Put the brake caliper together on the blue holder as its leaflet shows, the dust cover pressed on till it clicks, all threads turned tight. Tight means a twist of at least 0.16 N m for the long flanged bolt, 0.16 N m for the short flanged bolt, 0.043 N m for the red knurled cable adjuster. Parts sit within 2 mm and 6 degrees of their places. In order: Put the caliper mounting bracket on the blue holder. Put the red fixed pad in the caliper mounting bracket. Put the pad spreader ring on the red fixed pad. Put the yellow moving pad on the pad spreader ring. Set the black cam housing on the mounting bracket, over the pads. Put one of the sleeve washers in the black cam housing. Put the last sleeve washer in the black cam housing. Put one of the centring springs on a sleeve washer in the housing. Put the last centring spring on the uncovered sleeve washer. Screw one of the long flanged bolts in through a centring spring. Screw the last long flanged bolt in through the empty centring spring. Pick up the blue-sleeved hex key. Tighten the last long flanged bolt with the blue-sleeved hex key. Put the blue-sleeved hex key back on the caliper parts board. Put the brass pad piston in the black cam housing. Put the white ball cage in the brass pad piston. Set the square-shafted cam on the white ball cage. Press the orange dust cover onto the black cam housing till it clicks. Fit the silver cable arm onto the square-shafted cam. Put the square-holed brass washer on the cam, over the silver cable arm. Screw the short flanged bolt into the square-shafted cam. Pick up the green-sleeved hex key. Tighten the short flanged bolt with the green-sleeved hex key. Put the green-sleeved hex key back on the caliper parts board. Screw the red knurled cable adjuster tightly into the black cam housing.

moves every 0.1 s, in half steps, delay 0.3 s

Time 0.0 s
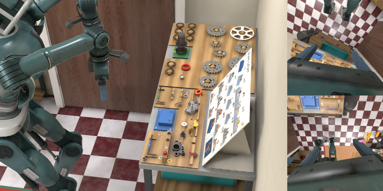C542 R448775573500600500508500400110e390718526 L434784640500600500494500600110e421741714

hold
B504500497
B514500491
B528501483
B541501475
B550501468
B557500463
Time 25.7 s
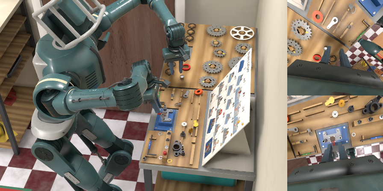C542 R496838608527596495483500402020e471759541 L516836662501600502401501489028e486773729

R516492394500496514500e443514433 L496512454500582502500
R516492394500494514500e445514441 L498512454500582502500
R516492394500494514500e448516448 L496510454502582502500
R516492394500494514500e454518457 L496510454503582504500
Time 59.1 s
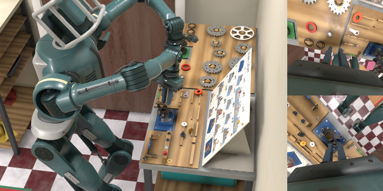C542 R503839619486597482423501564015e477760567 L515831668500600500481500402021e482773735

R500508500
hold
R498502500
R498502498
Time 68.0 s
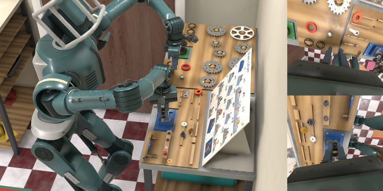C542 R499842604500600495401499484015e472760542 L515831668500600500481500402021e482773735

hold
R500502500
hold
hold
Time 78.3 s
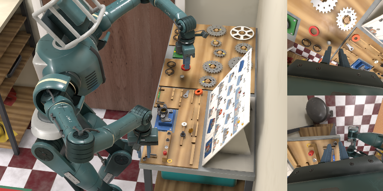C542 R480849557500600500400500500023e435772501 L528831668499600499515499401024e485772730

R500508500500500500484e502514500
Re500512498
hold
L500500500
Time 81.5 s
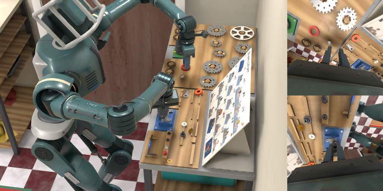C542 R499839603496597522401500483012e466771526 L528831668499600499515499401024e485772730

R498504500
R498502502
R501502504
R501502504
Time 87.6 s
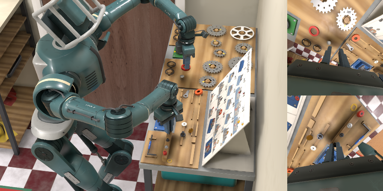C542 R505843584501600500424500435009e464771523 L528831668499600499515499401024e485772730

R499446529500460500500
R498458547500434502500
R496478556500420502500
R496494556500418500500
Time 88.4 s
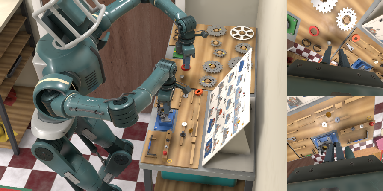C542 R504829598500600499483500401009e468765531 L528831668499600499515500401024e485772730

R496500556500420500500
R495504554502422500500
R497514541502438500500e513508530
R499526527500460500500e510510523
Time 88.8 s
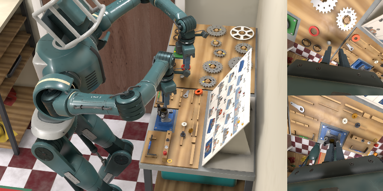C542 R502829610500600499544499410009e473767540 L528831668499600499515500401024e485771730

R498518513500480500500
hold
R500500500
R500500500500500500500
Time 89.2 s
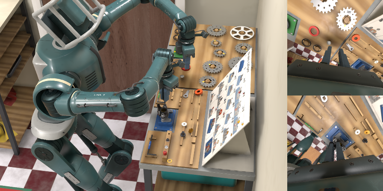C542 R502832618500600499576500435009e477770547 L528831668499600499515500401024e485772730

hold
R500504500
R502508500498500498500
R500508500
R500506500
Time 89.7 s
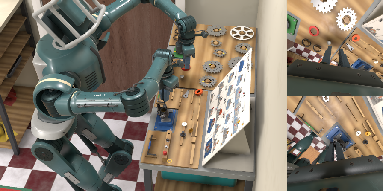C542 R502833618500600500577500436009e477770547 L528831668499600499515499401024e485772730

R500508498
R500508498
R500506500
R500504500
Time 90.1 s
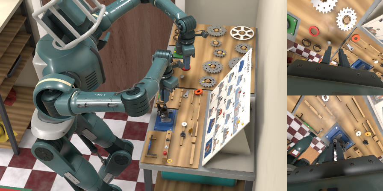C542 R502834618501600499577498436009e477771548 L528831668499600499515499401024e485772730

R500504500
hold
hold
hold
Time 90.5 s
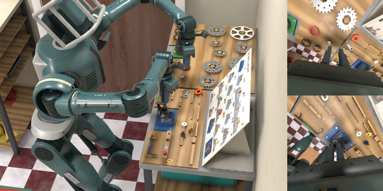C542 R502835618501600499577498436009e477771548 L528831668499600499515499401024e485772730

R500504500
R500510500
R500514500
R500514500
R500510500
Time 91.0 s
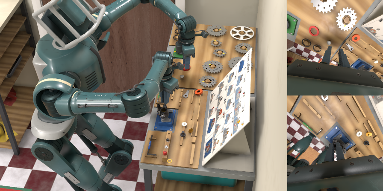C542 R502836618501600499577498436009e477772548 L528831668499600499515499401024e485772730

R500508500500508500500
R500508500502548500500
R500508502502590500500
R500508502502608502500
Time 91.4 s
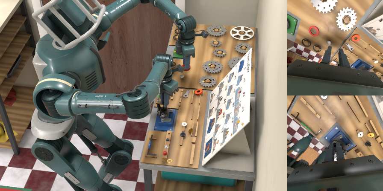C542 R502839618501600499577498436009e478773548 L528831668499600499515499401024e485772730

R500506500502612502500e498488502
R500506500500612500500
R500506500500612500500
R500506500500612500500
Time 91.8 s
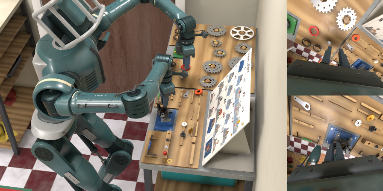C542 R502839618501600499531499405009e478772548 L528831668499600499515499401024e485772730

R500506500500614500500e497482507
R500506500500614500500
R500506500500612500500
R500506500500612500500
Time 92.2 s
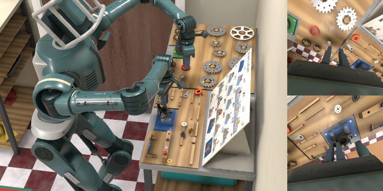C542 R502839618501600500449500414009e477769549 L528831668499600499515500401024e485772730

R500506500500612500500e495480507
R500506500502612500500
R500506500500612500500
R500506500500612502500e496476513
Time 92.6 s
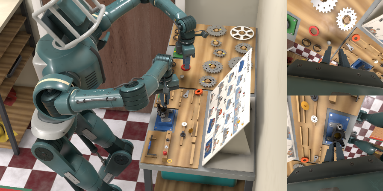C542 R502839618501600500402501482009e476765550 L528831668499600499515500401024e485772730

R500506500500612500500
R500506500500614500500
R500504500500614500500
R500504500500612500500
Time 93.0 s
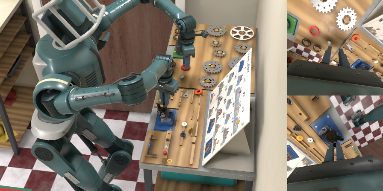C542 R502839618501600500421501561009e475760552 L528831668499600499515499401024e485772730

R500504502502612500500e491474520
R500504502502612500500
R500504502500612500500
R500504502500614502500
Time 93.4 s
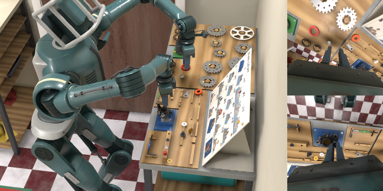C542 R502839618501600499494501600009e474755555 L528831668499600499515500401024e485771730

R500504502502612500500e487470529
R500504502502612500500
R501502504502606500500
R501502504500566500500
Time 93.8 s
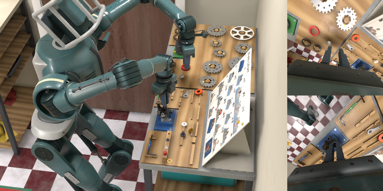C542 R502839618500600499571500570009e472749559 L528831668499600499515500401024e485772730

R501500504500524500500
hold
R500500502502500500500
hold
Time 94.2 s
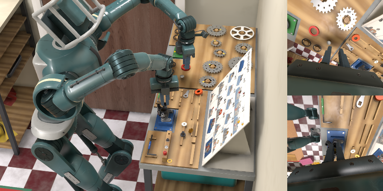C542 R502839618501600499600500508009e469743565 L528831668499600499515500401024e485772730

hold
R501500504502500500510
R501500504502500500506
hold
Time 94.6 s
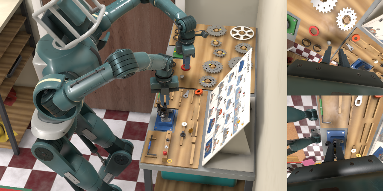C542 R502839618501600499600500506009e468743565 L528831668499600499515500401024e485772730

R500500500500500500500
R500498498500476500500
R499498496500432500500
R497500496500402500500
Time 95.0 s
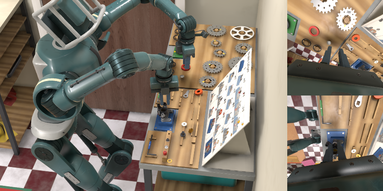C542 R502839618501600500600499506015e469743565 L528831668499600499515499401024e485772730

R498502498498392500500
R500500500498392500500
R502500500500392500500
R500502498500392500500
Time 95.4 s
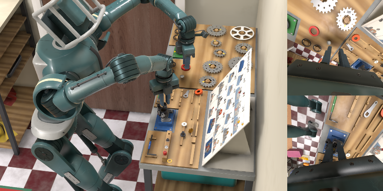C542 R501839618500600500588500548015e470746561 L528831668499600499515499401024e485772730

R500502498500392500500
R500500500500392500500e507522484
R500500500500392500500
R500502500500392500500
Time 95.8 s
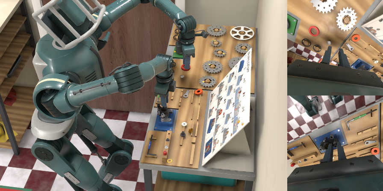C542 R501839618500600500524500597015e473753555 L528831668499600499515499401024e485772730

R500502500500394500500
R500500500500394500500
R500500500500392500500e505518491
R500502500500392500500
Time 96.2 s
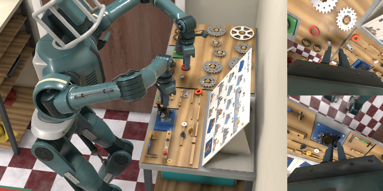C542 R501839618500600500444501583015e475759552 L528831668499600499515499401024e485772730

R500502500500392500500
R500500500500392500500
R498500498500392502500
R500500500500392500500e501512496
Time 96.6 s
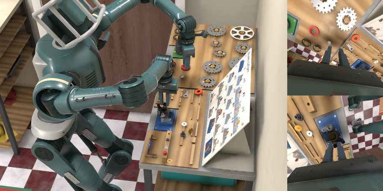C542 R502839618500600500401501516015e476763550 L528831668499600499515499401024e485771730

R500502500500392500500
R500500500500392500500
R500500500500392500500
R500500500500416500500
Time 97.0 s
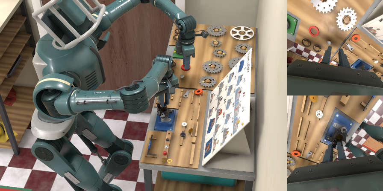C542 R502839618500600500421500438015e477768548 L528831668499600499515500401024e485772730

R500500500500460500500
hold
hold
R502500502
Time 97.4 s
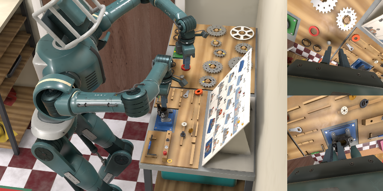C542 R501839618500600500485500401015e477771547 L528831668499600499515499401024e485772730

R503498504500500500485
hold
hold
hold
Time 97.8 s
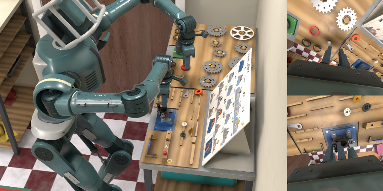C542 R502839618501600500489500401015e477771548 L528831668499600499515499401024e485772730

R500500500500508500500
R500500500500546500500e499488504
R500500500500586500500
R500500500500604500500
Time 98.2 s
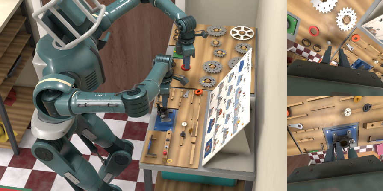C542 R502839618500600500489500401009e477771548 L528831668499600499515500401024e485772730

R500500500500608500500
R500500500500608500500e497480507
R500500500500608500500
R500500500500608500500
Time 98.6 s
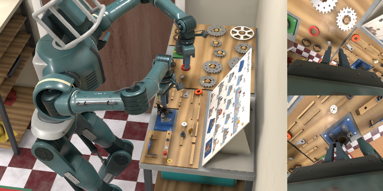C542 R502839618500600500439500421009e477769549 L528831668499600499515500401024e485772730

R500500500500608500500
R500500500500608500500e494476509
R500500500500608500500
R500500500500608500500
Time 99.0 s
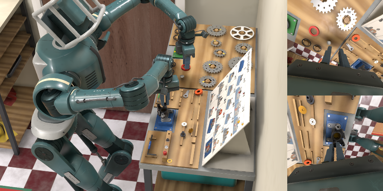C542 R502839618500600500400500491009e476765550 L528831668499600499515500401024e485771730

R500500500500608500500
R500500500500608500500
R500500500500608500500e493472516
R500500500500608500500
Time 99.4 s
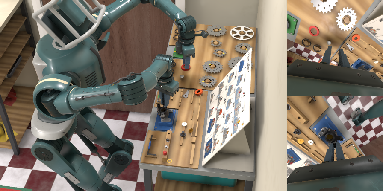C542 R502839618500600500426500567009e475760552 L528831668499600499515499401024e485772730

R502500500500608500500
R502500500500608500500
R500500500500608500500
R500500500500608500500
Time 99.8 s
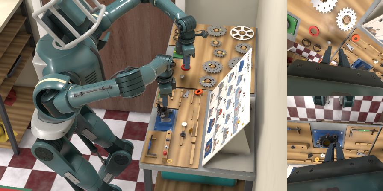C542 R502839618500600500499500600009e474755555 L528831668499600499515499401024e485772730

R500500498500608500500e485466529
R500500500500608500500
R500500500500602500510
R500498500500562500506
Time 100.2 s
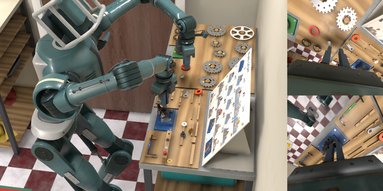C542 R502839618500600500573500569009e472750558 L528831668499600499515500401024e485772730

R500500500500520500500
R500500500
R500500500498492500500
R500498500498454500500
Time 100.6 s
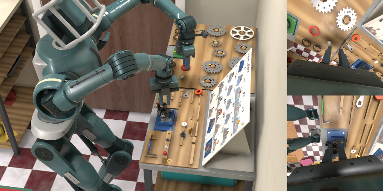C542 R502839618501600500600499507015e469744564 L528831668499600499515499401024e485772730

R500498500500414500500
R502500498500396500500
R500502500500392500500
R500500502500392500500
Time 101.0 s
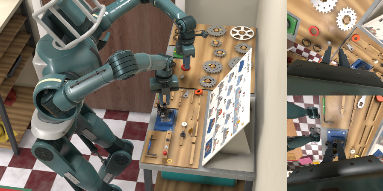C542 R501839618500600499598500521015e469745563 L528831668499600499515499401024e485772730

R500500500500392500500
R500500498500392500500
R500502500500392500500
R500502500500392500500
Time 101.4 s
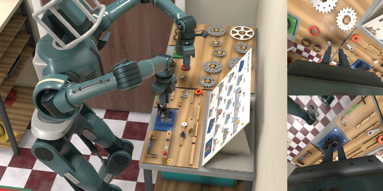C542 R502839618500600500552500585015e472751557 L528831668499600499515499401024e485772730

R500500500500392500500e506520489
R500500500500392500500
R500500500500392500500
R500500500500392500500
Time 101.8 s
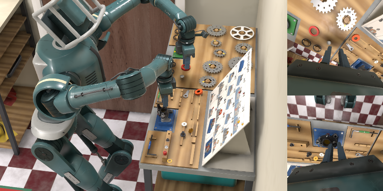C542 R502839618500600500473500596015e474758553 L528831668499600499515499401024e485772730

R500500500500392500500
R500500500500392500500e503514493
R500500500500392500500
R500502500500392500500
